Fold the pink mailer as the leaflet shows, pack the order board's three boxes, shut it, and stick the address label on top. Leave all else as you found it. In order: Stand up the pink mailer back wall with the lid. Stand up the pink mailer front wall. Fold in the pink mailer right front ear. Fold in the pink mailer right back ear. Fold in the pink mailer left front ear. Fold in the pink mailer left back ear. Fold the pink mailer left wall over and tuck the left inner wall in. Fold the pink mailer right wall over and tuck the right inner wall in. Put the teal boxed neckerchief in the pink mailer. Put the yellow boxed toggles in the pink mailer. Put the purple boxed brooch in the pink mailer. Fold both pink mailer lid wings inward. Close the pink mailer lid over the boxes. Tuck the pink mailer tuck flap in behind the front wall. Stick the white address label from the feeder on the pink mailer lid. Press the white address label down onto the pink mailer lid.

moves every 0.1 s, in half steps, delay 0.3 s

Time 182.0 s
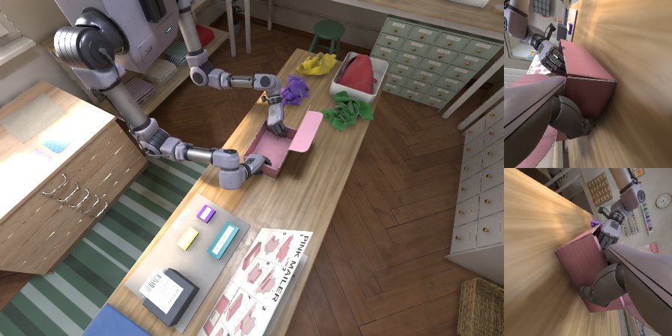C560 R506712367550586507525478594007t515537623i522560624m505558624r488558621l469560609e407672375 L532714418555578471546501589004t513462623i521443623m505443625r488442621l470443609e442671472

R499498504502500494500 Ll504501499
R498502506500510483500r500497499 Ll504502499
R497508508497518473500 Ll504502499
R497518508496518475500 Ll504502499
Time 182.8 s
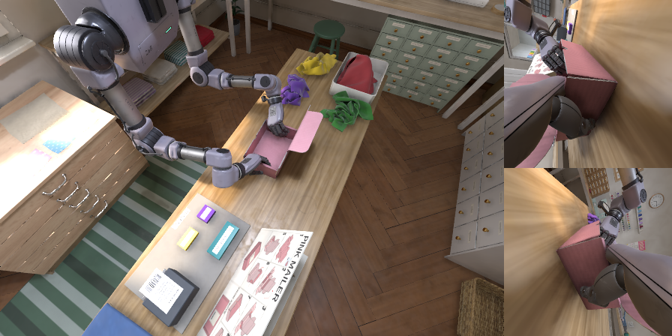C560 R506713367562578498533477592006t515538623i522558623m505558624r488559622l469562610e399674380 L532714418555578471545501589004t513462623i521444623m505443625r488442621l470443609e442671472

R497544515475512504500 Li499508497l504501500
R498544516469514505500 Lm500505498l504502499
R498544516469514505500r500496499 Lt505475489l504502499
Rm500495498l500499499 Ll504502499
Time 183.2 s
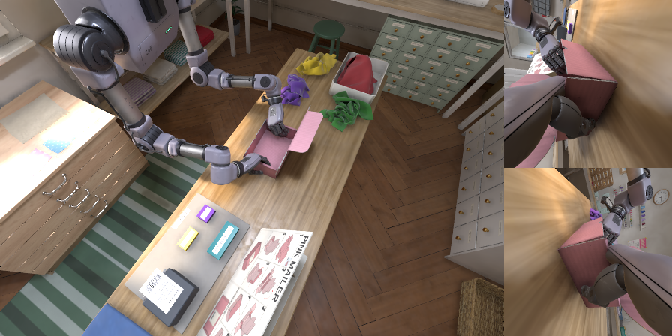C560 R506713367561579491536482592005t515539622i522559623m505559624r488560622l469563610e398674384 L532714417555578471545501589004t513462623i521444623m505443624r488443621l470443609e442671472

R495536511491502496500t505523490 Ll504502499
Ll504502499
Rr500499499 Ll504502499
Ll504502499
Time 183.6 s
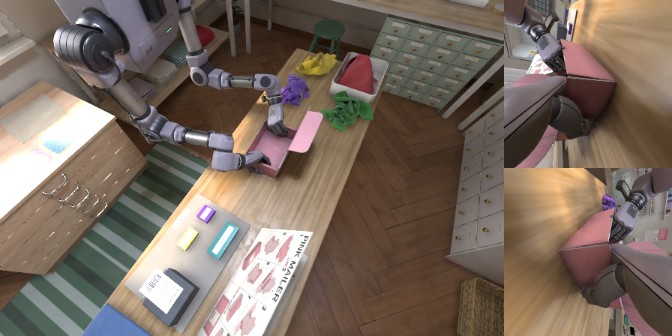C560 R506714367555579474545499589005t513538623i521557622m505558624r488558621l469559609e401674397 L532714417555578471546501589004t513462623i521444623m505443624r488443621l470443609e442671472

R494532508t504517494i500497500m500497499r500499500 Lt503482493i499506498m500504499r500502499l503501500
R495516506501498496500t501505499i500499500m500499500 L496504502t501495498i500502499m500501499r500501500l501500500
R495500506502498494500t500499500i500501500m500501500r500500501 L496500502t500501500i500499500m500499500r500499500
R496498505r500501500l500501500 L497498500l500499500
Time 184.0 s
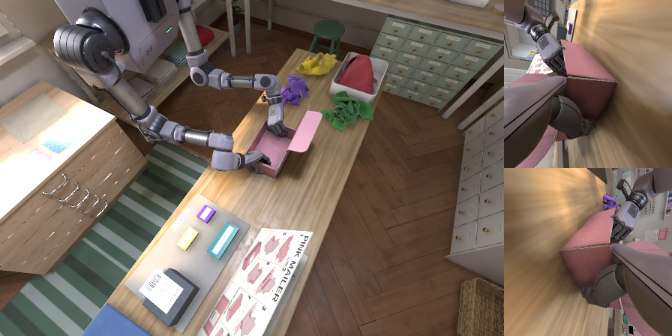C560 R506714367555579473545499589005t513538623i521557622m505558624r488558621l469559609e401674397 L532714417555578471546501589004t513462623i521444623m505443624r488443621l470443609e442671472

R498496503499500494500i500501500m500501500l500502500 Li500499500m500499500r500499500
R500496500t500500499i500502500m500502500r500502499 L501496498t500500499i500499500m500499500r500498500l500498500
R501496498t500498499i500504500m500504500r500504500l499504500 L501496498t500502500i500497500m500496500r500496500l499496500
Rt501491500i501509501m500508500r499509500l498508500 Lt501508500i501492501m500492500r499492500l499494500
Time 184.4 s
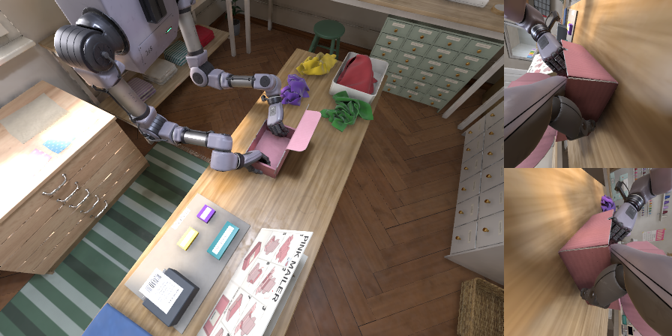C560 R506714368556579475544497590009t513535623i522558622m505559624r488559622l469560609e401674396 L532714418555579471546501589008t513465623i521442623m505442625r488442621l470442609e442672471

Rt502489501i501510503m500508501r499509500 Lt502512501i501489502m500491501r499491501l498489500
Rt502492501m500506501l499505500 Lt502508501l498493500
Rt501497501i500504502 Ll499495500
Ri500501501 Li500499500m500498500
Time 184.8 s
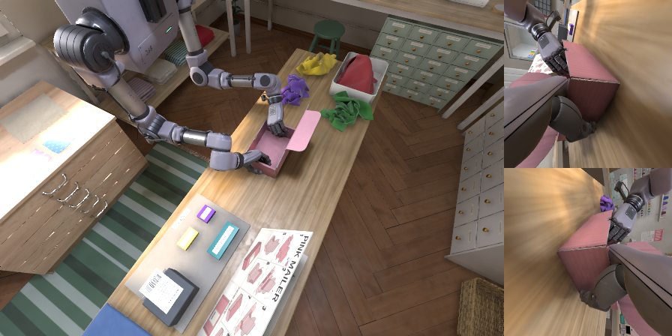C560 R506713368558578475544496590020t513530623i522565623m505565624r488565621l468566609e400674396 L532713418555579471545502589019t514470623i522436624m505436625r488436621l469437609e442671471

Ri500499500l500501501 Lm500499500r500499500
L501500498l500499500
hold
hold
hold
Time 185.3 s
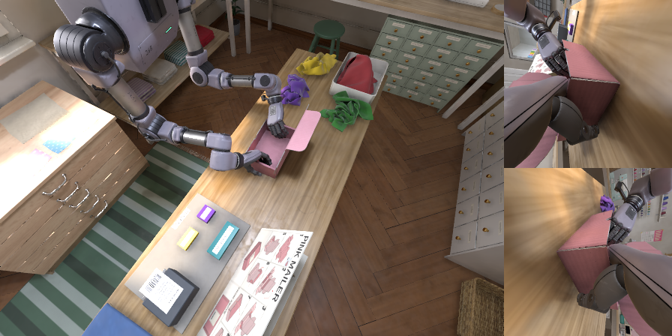C560 R506713368558578475544496590030t515524624i523570625m505569625r487569621l467570609e400674396 L532713418555578471545502589030t515476624i523430625m505431625r487431622l467430610e442671471

R500500500 L500500500
R500492500e500490500 L500492500e503490500
R500478500e500476500 L500478500e503476500
R500464500e500464500 L501464498e503464500
R500452500e502458501 L500452500e503458500
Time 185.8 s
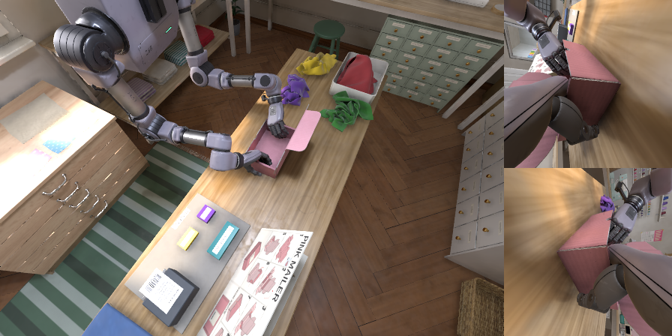C560 R506713368558578475544496590030t515524624i522570625m505569625r487569621l467570610e400674396 L532713417555579471545502589030t515476624i523430625m505431625r487430622l467430610e442671471

R500446500e502456501 L500446500e501456498
R500454500e502458501 L500454500e503458500
R500460500e500458500 L500460500e502458501
R500460500e500458500 L500460500e502458501
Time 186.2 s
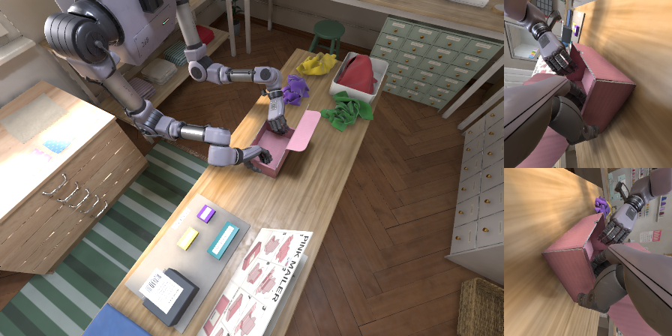C560 R506704368558578474544496589030t515524624i522570625m505569625r487569621l467570610e400667396 L532704417555578471545502589030t515476624i523430625m505431625r487430622l467430610e442664471

R500458500e500458500 L500458500e502458501
R500460500e500458500 L500458500e502458501
R500458500e500458500 L500458500e502458501
R500460500e500458500 L500460500e502458501
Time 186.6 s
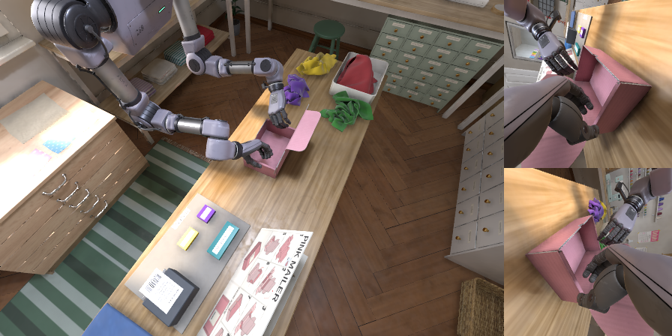C560 R506694368558578474544496590030t515524624i522570625m505569625r487569621l467570610e400658396 L532694417555579471545502589030t515476624i523430625m505431625r487430622l467430610e442655471

R500470500e500458500 L500470500e502460504
R500484500e498470499 L500484500e502470504
hold
hold
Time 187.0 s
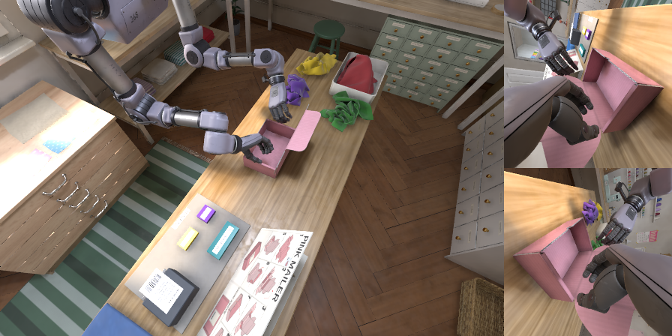C560 R506685368558578474544496590030t515524624i522570625m505569625r487569621l467570610e400649396 L532685417555578471545502589030t515476624i523430625m505431625r487430622l467430610e442646471

hold
L500498500
hold
R500528500504498498500
